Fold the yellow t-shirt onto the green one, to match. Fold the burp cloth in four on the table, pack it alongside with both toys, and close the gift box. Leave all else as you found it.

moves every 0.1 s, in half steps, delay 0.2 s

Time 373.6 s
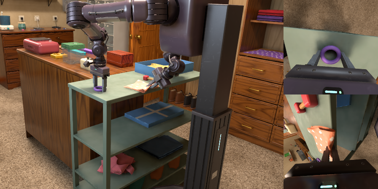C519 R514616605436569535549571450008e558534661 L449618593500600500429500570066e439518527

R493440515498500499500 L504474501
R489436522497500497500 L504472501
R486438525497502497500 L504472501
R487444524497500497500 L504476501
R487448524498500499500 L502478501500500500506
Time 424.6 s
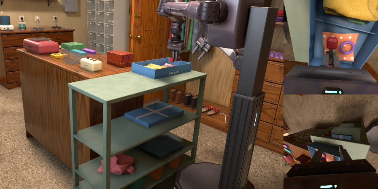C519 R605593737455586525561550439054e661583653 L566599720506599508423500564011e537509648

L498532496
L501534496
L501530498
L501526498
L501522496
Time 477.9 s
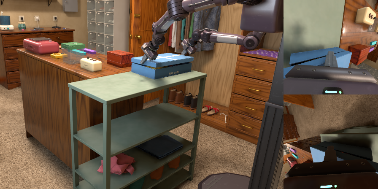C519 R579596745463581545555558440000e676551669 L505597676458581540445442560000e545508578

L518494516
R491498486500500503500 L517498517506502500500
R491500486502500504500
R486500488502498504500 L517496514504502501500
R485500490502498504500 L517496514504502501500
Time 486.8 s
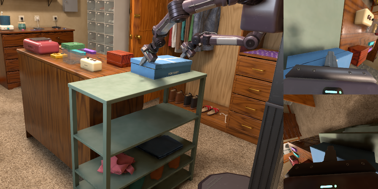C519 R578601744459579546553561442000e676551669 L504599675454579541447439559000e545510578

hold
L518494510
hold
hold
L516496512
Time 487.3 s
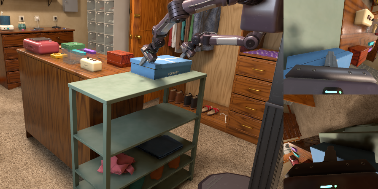C519 R577602744459579546553562442000e676551669 L503599675454579541447438559000e545510577

L518496513
hold
R491494486 L519496514
hold
R491494489 L521494516
hold
L521494516
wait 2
R491494486
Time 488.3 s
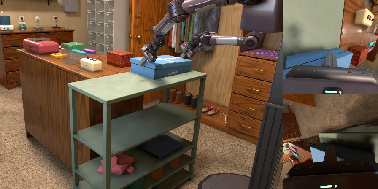C519 R578601744459579546553561442000e676551669 L504599675454579541447439559000e545510578

L519492514
R492488485500500500500 L518494516504504498500
L517494514
R489490485 L518494513503502497500
hold
R486488485502498501500 L518496513504502498500
R486490485 L516496512
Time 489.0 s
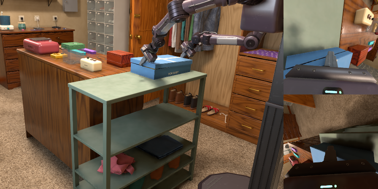C519 R578600744460579546553561441000e676551669 L503599676455579542447438559000e545510578

hold
L518494513
R488494484 L516494512
hold
hold
hold
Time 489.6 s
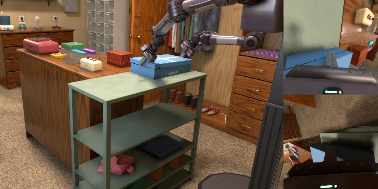C519 R577600744461579547554561442000e676551669 L503599675455578542447438558000e545510577

R488494487 L519496511503500497500
R488492487 L519494511
R490486484502500501500 L518498513504502495500
L518496513
R489488485500498500500 L519492511
L518492513504502498500
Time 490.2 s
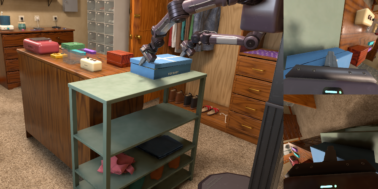C519 R577598743461579548554562442000e676551669 L503599675456579543446438558000e545510577

hold
R489496485
hold
L518496513
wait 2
L519494511
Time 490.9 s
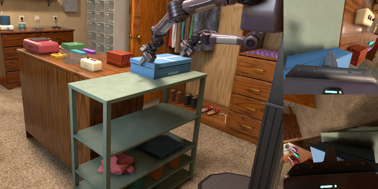C519 R577598743462579548554561443000e676551670 L502599675456579544446438557000e545510576

hold
hold
R488492487502498501500
R488494487 L518498513503500497500
hold
R489498488 L521498513
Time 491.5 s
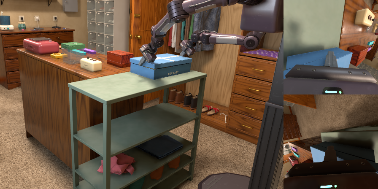C519 R577598743462579548555561443000e676551670 L502599675456578544446438557000e545510576

R489498488 L519500514504502498500
R489494488500498500500 L519502514
R491496486 L519500514503502497500
R491496486502498501500 L519502514504502495500
L521502513
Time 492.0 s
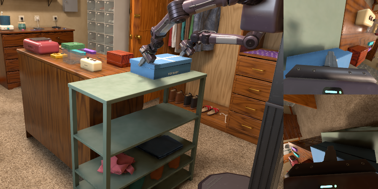C519 R576598743462579549555561443000e676551670 L502600675456578544446438556000e545511576

R491496486 L519500511
hold
hold
R491494486500500500500
hold
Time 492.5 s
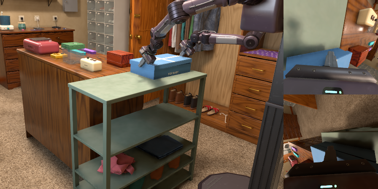C519 R576598743462579549556562444000e676550671 L502601675457579545445438556000e545512576

R491494486
L519494514
hold
R492500488499498504500 L521494516
R494500489 L522496517
hold
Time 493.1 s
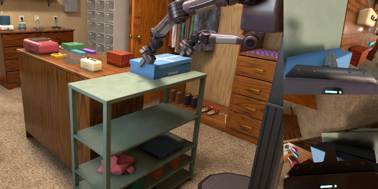C519 R576597743463579550556561444000e676550671 L502601675457579545445438556000e545512576

R492498488 L521494516503502500500
R494498489 L521494516
L522496517
R492496491500498503500
hold
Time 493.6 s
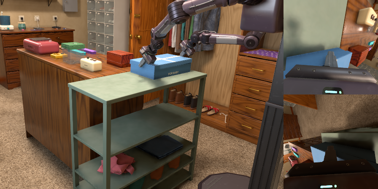C519 R577598744462578550555562444000e677551671 L503602675457578545445438556000e545512576

L521494516
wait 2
L524494513503500500500
R492498488
R493502486497500503500 L521496513
R492504485 L519498514
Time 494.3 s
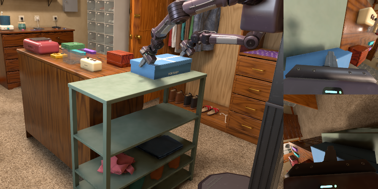C519 R577598744462578550555562445000e677551671 L503602675456578545445438556000e545512576

L518494516500502500500
R491504486497498503500
R491504486 L518494516
L519498514
R491506486
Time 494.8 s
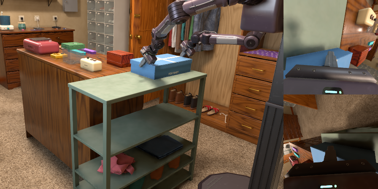C519 R577599744461578549554562444000e677551670 L503602675456578544446437556000e546512577

R492512488497498503500 L521494516500502500500
hold
hold
hold
R493506486 L518498516
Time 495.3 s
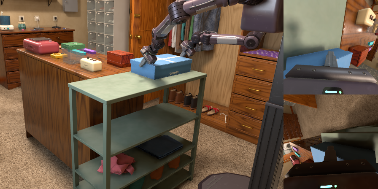C519 R577599744460578548553563443000e677551670 L503601675455578544446437557000e546512577

R492504488
R494502489
R495498488 L518494513
R495496490
R497496492 L516494512
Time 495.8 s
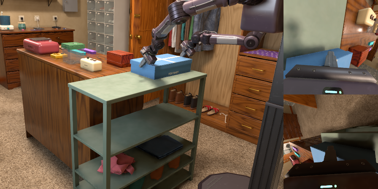C519 R577599744460578548554562443000e677551670 L503602675455578544446438557000e546512577

L515494510
L513494509
R497496492
hold
R495496490 L513494509
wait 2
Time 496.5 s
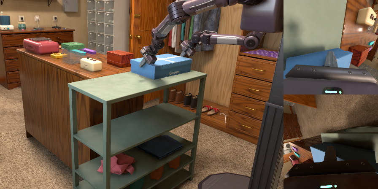C519 R578599744460578548554562443000e677551670 L503602675456578544446438557000e546512577

R497496492 L512494508
hold
R497496495 L510494506
R498496496 L509494505
hold
R500498494 L507496504
R500500494
R498502496
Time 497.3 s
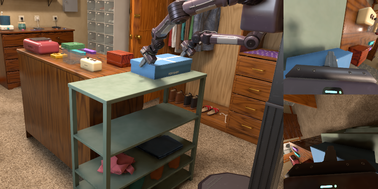C519 R578598745460578548554562443000e677551670 L503602675456578544446438557000e546512577

R497502495
R497500495
R498500493
R498502493
hold
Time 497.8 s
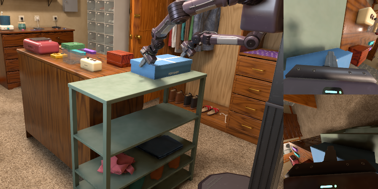C519 R578600745460578548554562443000e677551670 L503602675456578544446438557000e546512577

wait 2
R497498495 L507498504
R497500495 L507502504
R497504495 L507504504
R497504495 L509504502
R498506496 L509506502
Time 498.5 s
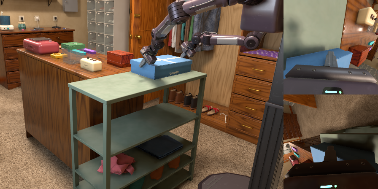C519 R578601745460578548554562443000e677551670 L503602675456578544446438557000e546512577

R500506494 L509506505
R500506494 L509506505
R497504495 L509506502
R497504495 L509506502
R497504495 L507504504
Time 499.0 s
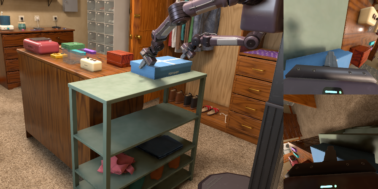C519 R578603745460578548554562443000e677551670 L503605676456578544446438557000e546513578

R500504494 L509504505
L509502505
R498500496 L509500505
R497500495 L507500504
hold
